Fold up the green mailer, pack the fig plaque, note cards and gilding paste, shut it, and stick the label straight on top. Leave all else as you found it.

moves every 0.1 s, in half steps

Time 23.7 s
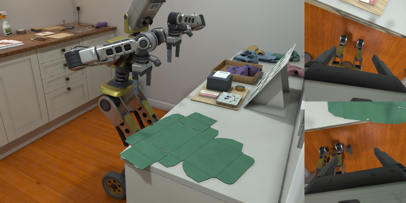C525 R486615532500600500456500410110e417577524 L527602609500600500456500410110e567560668

hold
R500494500e500494500 L500494500
R500482500e500482500 L500482500e500482500
R500466500e502468500 L500464500e500466500
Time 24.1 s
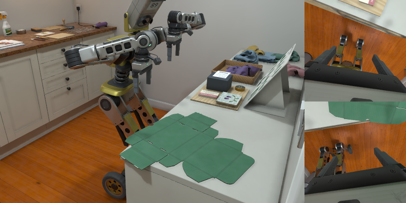C525 R486612532500600500456500410110e417576524 L527599609500600500456500410110e567558668

R500452500e504462497 L500452500e498456500
R500448500e506464497 L500450500e498454500
R500456500e504464497 L500456500e500458500
R500458500e500458500 L500458500e500458500
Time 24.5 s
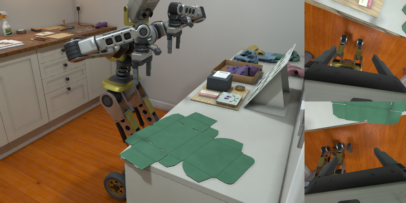C525 R486602532500600500456500410110e418568524 L527588609500600500456500410110e567549668

R500464500e498454502 L500464500e502460500
R500476500e495456505 L500476500e502468500
hold
hold
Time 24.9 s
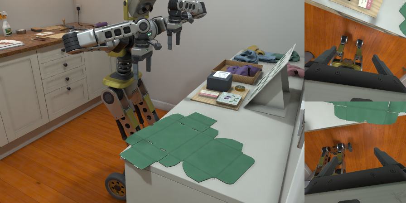C525 R486598532500600500456500410110e417559524 L527584609500600500456500410110e567542668

hold
hold
hold
B500500499
B500500494
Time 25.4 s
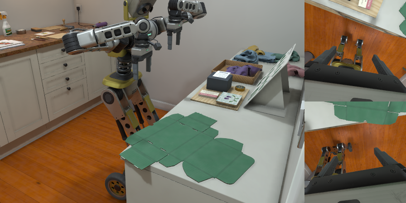C525 R486597532500600500456500410110e417560524 L527584609500600500456500410110e567542668

B500500487
B501500480
B501500473
B501500467
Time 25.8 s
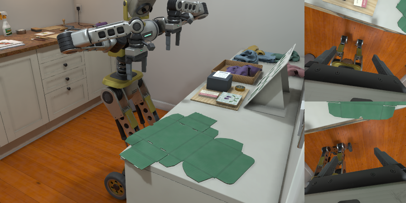C525 R479597531500600500450500413110e410560527 L525584605500600500450500413110e569542662

R498500500 B501500460
B501500454
B502500447
B502500442
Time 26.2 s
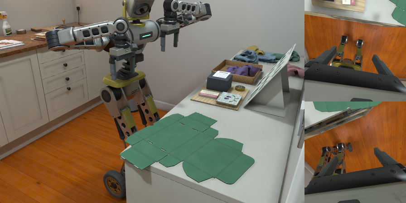C525 R463597530500600500438500422110e395559536 L520584597500600500438500421110e571542648

L500500498 B502500437
R498500500 B502500433
L498500500 B502500429
B502500425
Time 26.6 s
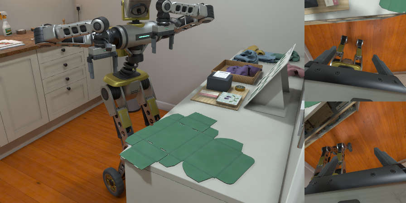C525 R440597533500600500423500436110e376559552 L509584586500600500423500436110e570542626

B502500422
B503500419
B503499417
B503499416
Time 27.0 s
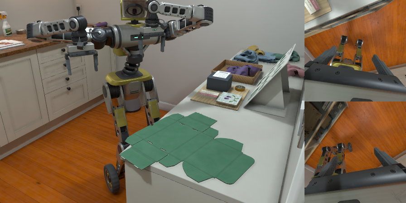C525 R415597542500600500410500457110e357559576 L495584577500600500410500456110e564542601

R498500500 B502500415
B502500415
B503500416
B503500417
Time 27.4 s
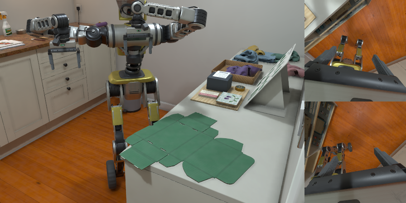C525 R392597558500600500402500481110e345559605 L478584571500600500402500480110e551542577

B502500419
B502500421
B502500424
B503500427
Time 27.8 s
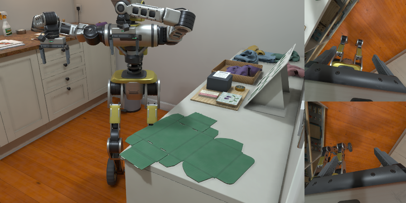C525 R375597577500600500400500504110e340559635 L462584570500600500400500504110e534542558

B502500431
B502500436
R500500500 B502499441
B502499446
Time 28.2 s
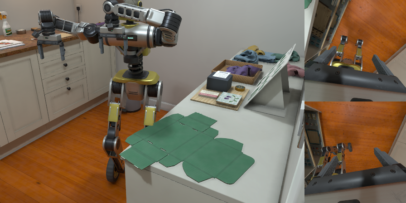C525 R364597595500600500403500523110e342559659 L449584572500600500403500523110e516542546

R500500498 B501500451
B501500458
B501500464
B501500471
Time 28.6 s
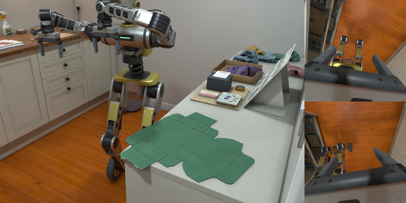C525 R360597607500600500406500535110e345559675 L441584574500600500406500534110e504542540

B501500478
R502500500 L502500500 B501500485
R502500498 B500500492
B503500497
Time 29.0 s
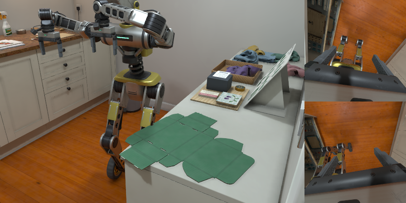C525 R359597611500600500408500538110e347560680 L438584575500600500408500538110e499542539

B513500500
B528500500
B543500500
B553500499
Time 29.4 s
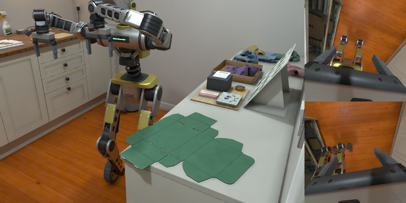C525 R354597599500600499408500538110e342560670 L433584563500600500408500538110e495542529

B558500499
B560500499
B558500499
B551500499
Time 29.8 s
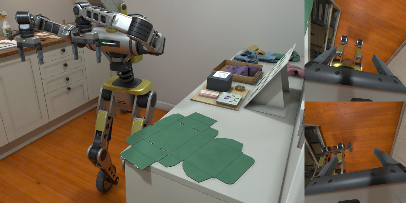C525 R344597575500600500408500539110e333560647 L423584539500600500408500538110e485542505

B540500500
B527500500
B512500500
B502500503
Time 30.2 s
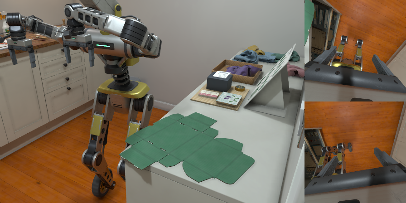C525 R340598566500600500408500539110e328560635 L419584529500600500408500538110e480543493

B499500510
B501500518
B504500526
R500500498 L502500498 B505500535
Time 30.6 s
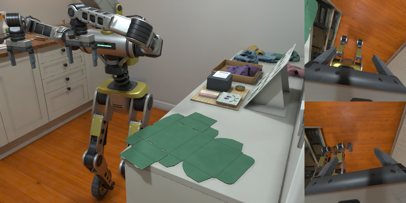C525 R342597559500600500406500533110e326560629 L423584528500600500405500533110e484542494

B506500543
R502500498 B506500549
B507501555
B508501562
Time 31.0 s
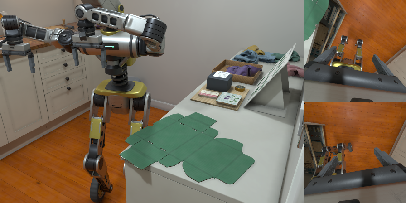C525 R347597540500600500402500518110e321560608 L433584522500600500402500518110e498542498

B508501568
B509500572
B509500576
B509500579
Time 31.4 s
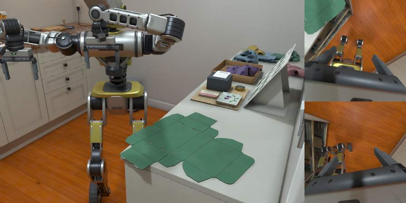C525 R360597515500600500400500496110e319560576 L448584516500600500400500495110e516542507

B509501581
B510501582
B510501583
B510501583
